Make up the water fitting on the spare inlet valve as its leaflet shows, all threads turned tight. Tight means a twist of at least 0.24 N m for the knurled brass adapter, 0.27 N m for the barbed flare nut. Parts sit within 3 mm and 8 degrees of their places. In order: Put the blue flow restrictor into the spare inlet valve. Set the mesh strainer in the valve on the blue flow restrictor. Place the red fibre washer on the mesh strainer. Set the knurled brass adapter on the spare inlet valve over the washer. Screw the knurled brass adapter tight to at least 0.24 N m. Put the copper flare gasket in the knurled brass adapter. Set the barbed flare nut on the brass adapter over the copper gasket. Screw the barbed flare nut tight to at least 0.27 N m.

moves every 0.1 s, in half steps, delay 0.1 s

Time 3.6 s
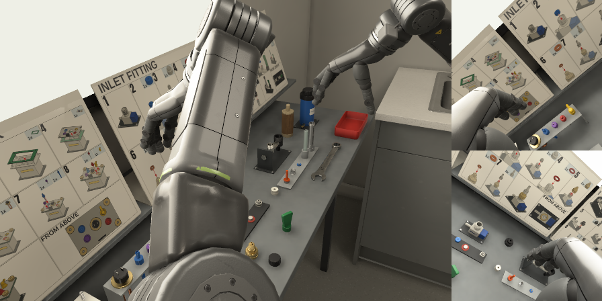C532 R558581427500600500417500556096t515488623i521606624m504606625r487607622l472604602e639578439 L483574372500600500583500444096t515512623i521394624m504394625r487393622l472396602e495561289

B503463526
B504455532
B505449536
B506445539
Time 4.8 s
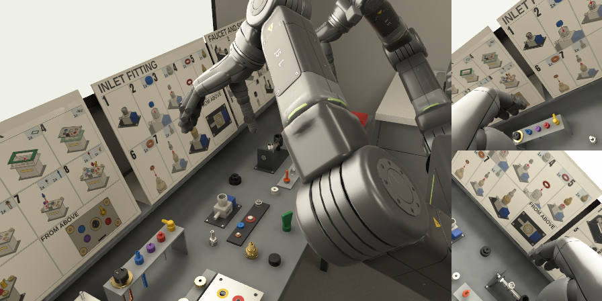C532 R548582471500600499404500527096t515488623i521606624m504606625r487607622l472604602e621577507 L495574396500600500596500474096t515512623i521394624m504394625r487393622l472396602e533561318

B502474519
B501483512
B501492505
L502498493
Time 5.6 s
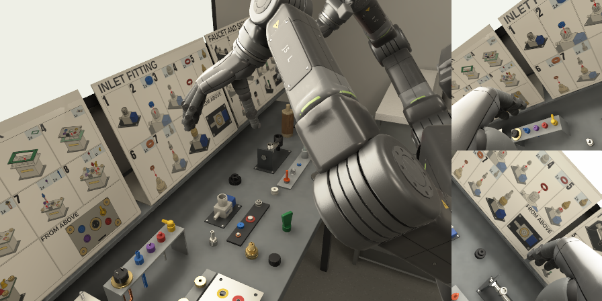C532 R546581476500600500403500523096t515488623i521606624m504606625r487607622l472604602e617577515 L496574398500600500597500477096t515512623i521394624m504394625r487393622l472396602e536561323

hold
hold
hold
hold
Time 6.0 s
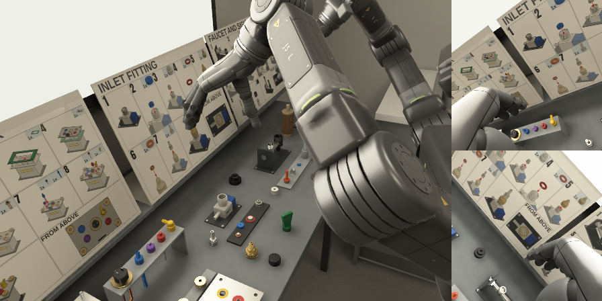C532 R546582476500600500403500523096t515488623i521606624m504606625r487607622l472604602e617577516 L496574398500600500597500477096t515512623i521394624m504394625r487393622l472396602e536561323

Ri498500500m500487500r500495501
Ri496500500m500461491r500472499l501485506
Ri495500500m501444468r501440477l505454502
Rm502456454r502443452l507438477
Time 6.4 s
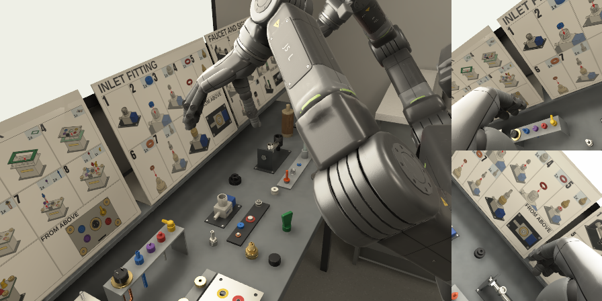C532 R546582476500600500403500523082t515488623i517606624m505564613r484570618l473583609e617578516 L496574398500600500597500477096t515512623i521394624m504394625r487393622l472396602e536561323

Ri498500500m502479462r506470449l506455454
Rm501495481r502494471l504484459
Rr500500490
Rm500500498r500500497l501500495
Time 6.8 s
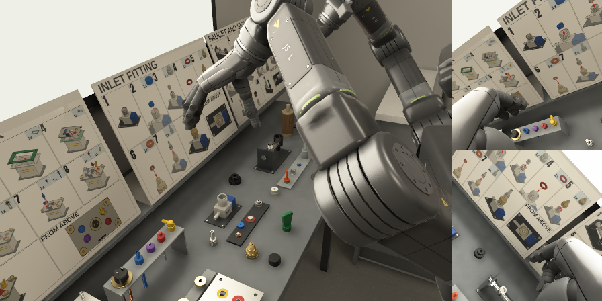C532 R546582476500600500403500523071t515488623i515605624m506543575r491540568l478538562e617578516 L496574398500600500597500477096t515512623i521394624m504394625r487393622l472396602e536561323

R499500496t500504501i500496501l501501498
R492508488500496500500t500510502i500490502
R482520478500492500500t500512501i500488501
R474530470500488500500t500511499i500487495
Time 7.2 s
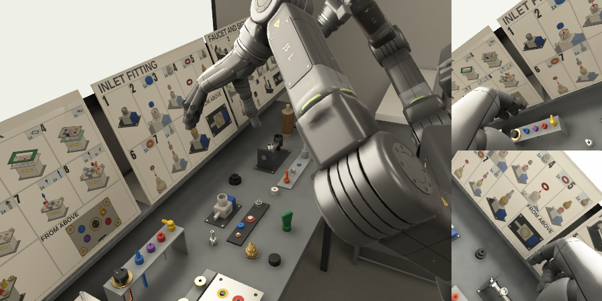C532 R544584475500600499402500520057t515497625i515595626m506544574r490540567l479539560e616578516 L496574398500600500597500477096t515512623i521394624m504394625r487393622l472396602e536561323

R466538461500484500500t500510495i500489491
R457548455500480500500t499510489i500489484
R450556448501478501500t501511484i501489487
R446560446501478501500t501510487i501490492
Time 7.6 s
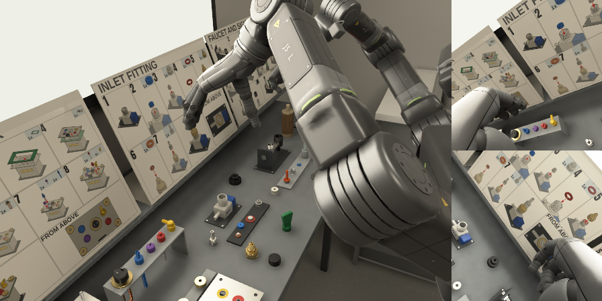C532 R536593467500600500400500508034t516512614i516578610m506544574r490540567l479539560e610579515 L496574398500600500597500477096t515512623i521394624m504394625r487393622l472396602e536561323

R445562442500476500500t501511493i501490498e458500490
R445564442500476500500t501510498i501495500
R445562442499476501500t500504499i500497500
R445562442499476501500i500499500
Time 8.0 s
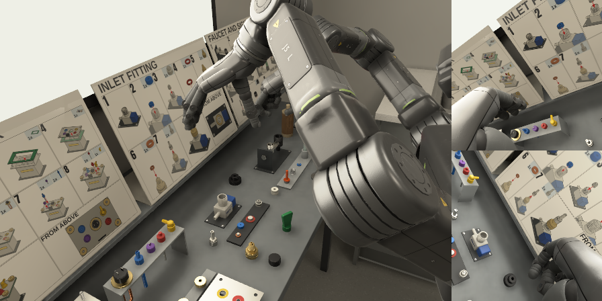C532 R525606456501600500400501492018t517523607i517570608m506544574r490540567l479539560e601579513 L496574398500600500597500477096t515512623i521394624m504394625r487393622l472396602e536561323

R445562442499476501500t500500499
R445562442500476503500t500502500
R446564443501476501500t500501500i500497499m500500499r500500499l500500499
R445562445500476500500i500499500m500500499e440514474
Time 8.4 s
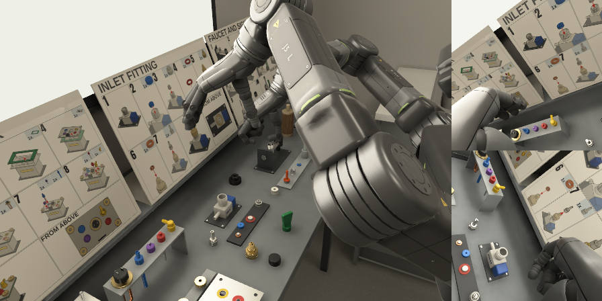C532 R513619444500600500403500475017t517524606i517568608m506543574r490540566l479539560e589582509 L496574398500600500597500477096t515512623i521394624m504394625r487393622l472396602e536561323

R445562445499476501500t501501500m500500501e440516472
R449558446499476501500i500501500m500500501
R453554451499478501500t500501500
R460546458500482500500l500500501
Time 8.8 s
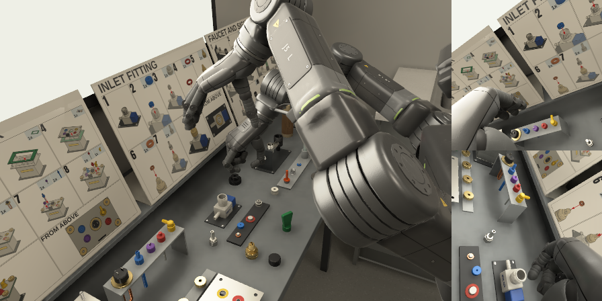C532 R503631434501600500409501459015t517525606i517568607m506543574r491540566l479539559e577586503 L496574398500600500597500477096t515512623i521394624m504394625r487393622l472396602e537561323

R468536467501486501500
R477526475500490503500
R486518483499494501500
hold
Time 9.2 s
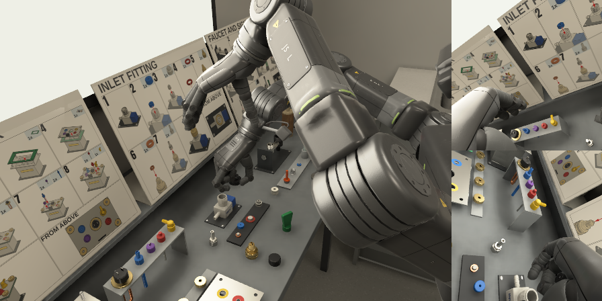C532 R497638429500600500412500452015t517525606i517568607m506543575r491540566l479539560e571589500 L496574398500600500597500477096t515512623i521394624m504394625r487393622l472396602e537561323

R499500496
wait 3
R503498500
hold
R506496500
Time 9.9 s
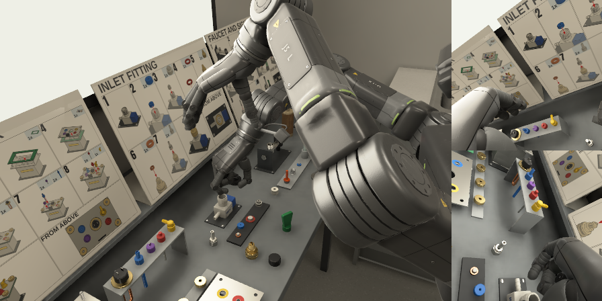C532 R497638428500600500412500452015t517525606i517568607m506543575r491540566l479539560e570590499 L496574398500600500597500477096t515512623i521394624m504394625r487393622l472396602e537561323

hold
hold
hold
R503510492
R506526486500498500500
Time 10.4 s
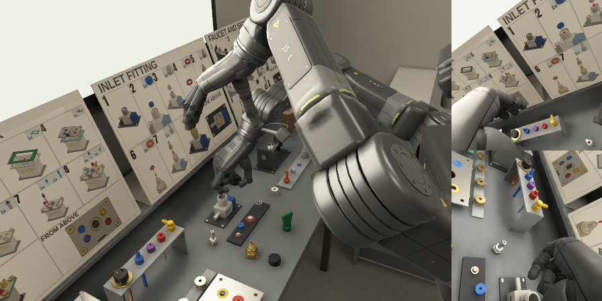C532 R497638428500600500412500452015t517525606i517568607m506543575r491540566l479539560e570590499 L496574398500600500597500477096t515512623i521394624m504394625r487393622l472396602e537561323

R508544479
R508554473
R511564471501498501500e482520490
R512568469e482522490
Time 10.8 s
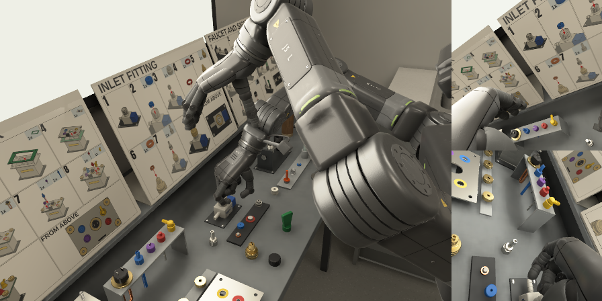C532 R498647424500600500413500451015t517525606i517568607m506543575r491540566l479539560e567593498 L496574398500600500597500477096t515512623i521394624m504394625r487393622l472396602e537561323

R511560476500498500500e482518487
R506548483e487518493
R504532493
R503520497
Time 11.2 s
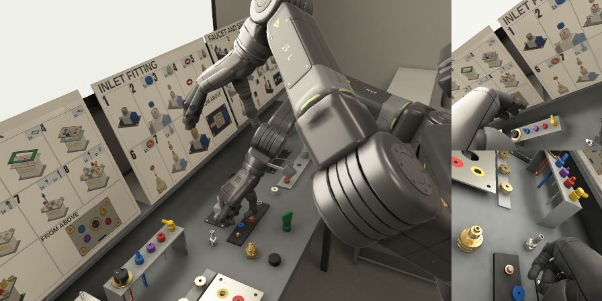C532 R500659420500600500413500450015t517525606i517568607m506543575r491540566l479539560e565597496 L496574398500600500597500477096t515512623i521394624m504394625r487393622l472396602e537561323

R501510499
R501506499
R501506501
hold
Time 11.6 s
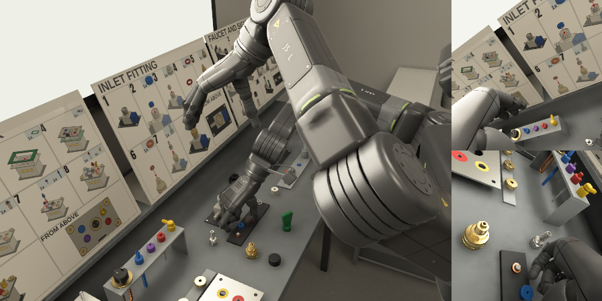C532 R500661420500600500413500450015t517526606i517568607m506543575r491540566l479539560e564598496 L496574398500600500597500477096t515512623i521394624m504394625r487393622l472396602e536561323

R500504503
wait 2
R500496506t499499501
R501490507
R501488507t498499501
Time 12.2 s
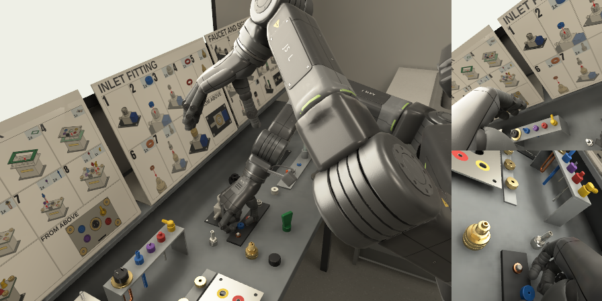C532 R500661420501600500413501450015t518525606i517568607m506543575r491540566l479539560e564598496 L496574398500600500597500477096t515512623i521394624m504394625r487393622l472396602e536561323

hold
R503496500t499500500
hold
Rt501500499
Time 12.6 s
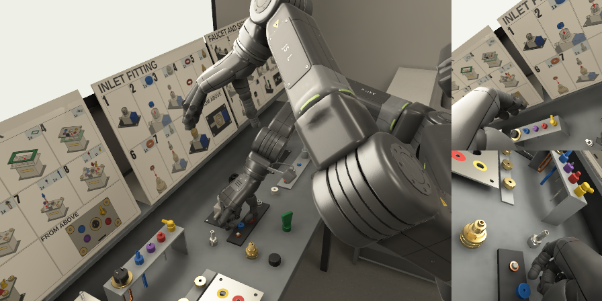C532 R500660421500600500413500450016t517525607i517568607m506543575r491540566l479539560e565597497 L496574398500600500597500477096t515512623i521394624m504394625r487393622l472396602e536561323

hold
hold
R501498499
hold
hold
R502498496
R503498494
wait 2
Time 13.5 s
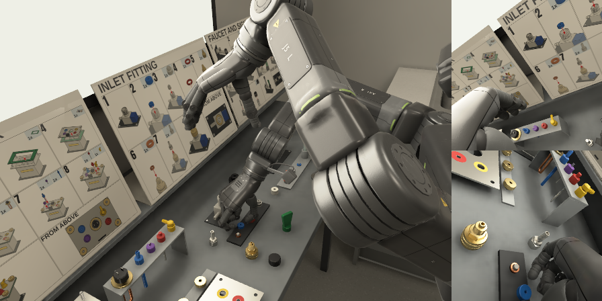C532 R500660420500600500413500450016t517525606i517568607m506543575r491540566l479539560e565597497 L496574398500600500597500477096t515512623i521394624m504394625r487393622l472396602e537561323

hold
Rt500504500i500495500
hold
Rt500504500i500495500
Ri500495500
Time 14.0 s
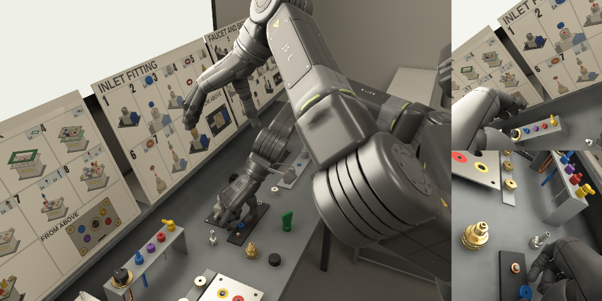C532 R500660420500600500413500450010t517529606i518564608m506543574r491540566l479539560e565597497 L496574398500600500597500477096t515512623i521394624m504394625r487393622l472396602e537561323

Rt500502500i500495500
Rt500502500i500495500
Rt500503500i500495500
Rt500501500i500499500
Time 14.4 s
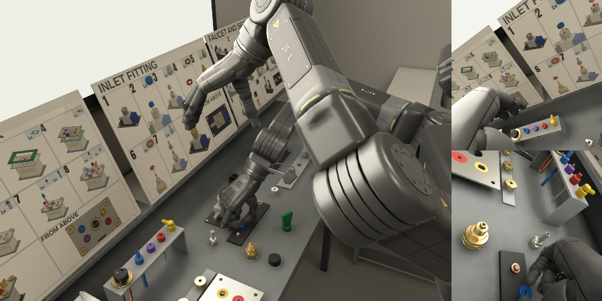C532 R500660420500600500413500450005t517531606i518559608m506543574r491540566l479539560e565597497 L496574398500600500597500477096t515512623i521394624m504394625r487393622l472396602e537561323

Rt501501499i501498498m500500499l500500499
Rt501502499i501497498m500500497r500500497l500500497
Rt500503498i500496498
Ri500496498m500500497r500500497l501500497
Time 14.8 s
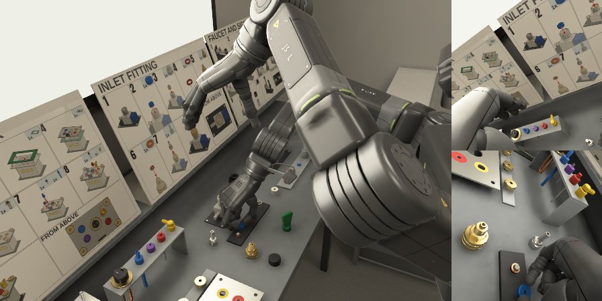C532 R500660420500600500413500450005t518532607i518559608m506543572r491540563l479539558e565597497 L496574398500600500597500477096t515512623i521394624m504394625r487393622l472396602e537561323

R501494499m500500497r500500497
R501484499m500500497l500500498
R501470499500502500500
R501458501t500502499m500500497r499501498l500501498
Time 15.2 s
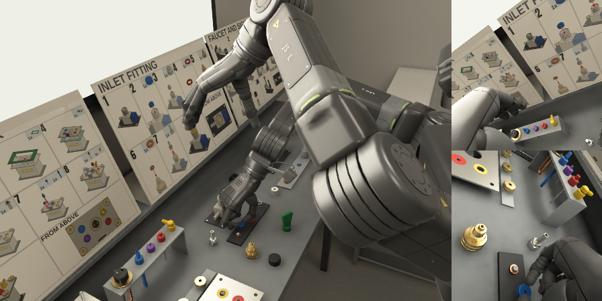C532 R500657420500600500413500451004t518532606i518560608m506543569r491540561l479540555e565596496 L496574398500600500597500477096t515512623i521394624m504394625r487393622l472396602e537561323

R496446507500504500500
R488438517500504500500
R476440533500506500500
R465454550500506500500
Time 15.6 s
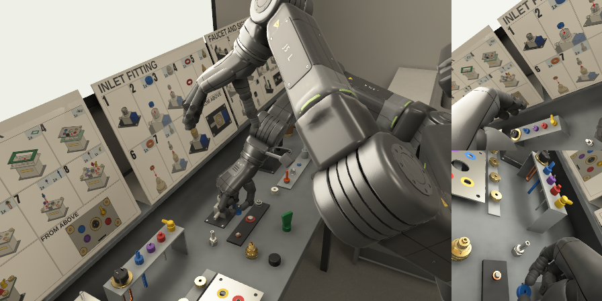C532 R497646423500600500412500453004t518532607i518560608m506544566r490541559l479541554e567592497 L496574398500600500597500477096t515512623i521394624m504394625r487393622l472396602e537561323

R459472555
R460484554500504500500
R472496540501504501500
R484506524
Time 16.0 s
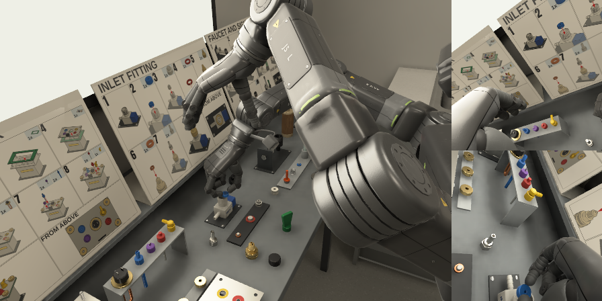C532 R490643434500600500410500456004t518532607i518560608m506543566r490541559l479541554e568593499 L495574398500600500597500477096t515512623i521394624m504394625r487393622l472396602e537561323

R494510508
hold
hold
hold
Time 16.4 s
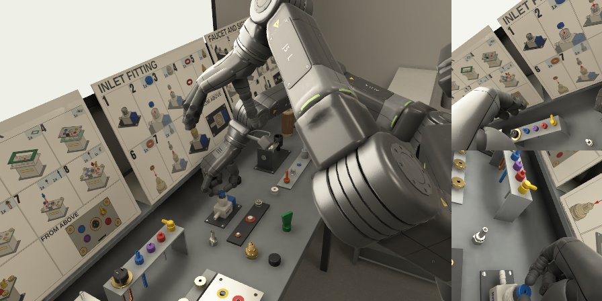C532 R488644435500600500410500456004t518532607i518560608m506543566r490541559l479541554e568594499 L496574398500600500597500477096t515512623i521394624m504394625r487393622l472396602e537561323

R503500500
R504500502
R506504500
R504508499
R501510499
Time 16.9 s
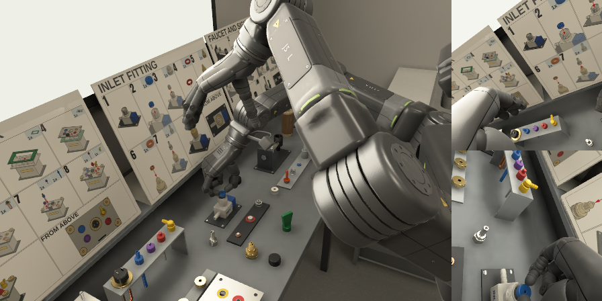C532 R489646435500600500410500456004t518532607i518560608m506543566r490541559l479541554e568595500 L496574398500600500597500477096t515512623i521394624m504394625r487393622l472396602e537561323

R500508500
hold
hold
hold
